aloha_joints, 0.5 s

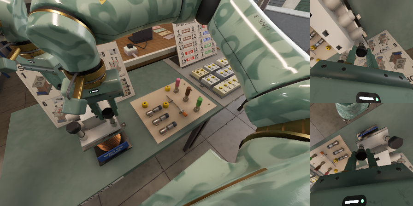R joints 120 21 -95 114 -103 102 -108, 384 -37 243, 0 1 -100, 22 97 1, 29. L joints 109 11 -90 65 -121 118 149, 573 55 245, -1 -1 -100, 71 70 -1, 29. Torso joints 291. Base. Camera 150 -42 516, 54 -35 -76, -54 -84 0
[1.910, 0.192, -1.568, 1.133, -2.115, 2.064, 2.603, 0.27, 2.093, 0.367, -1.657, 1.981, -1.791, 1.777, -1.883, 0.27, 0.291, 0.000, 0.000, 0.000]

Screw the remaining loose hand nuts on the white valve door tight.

[1.971, 0.192, -1.675, 1.131, -1.977, 1.975, 1.532, 0.18, 2.039, 0.368, -1.595, 1.983, -1.862, 1.860, -0.809, 0.18, 0.290, 0.000, 0.000, 0.000]
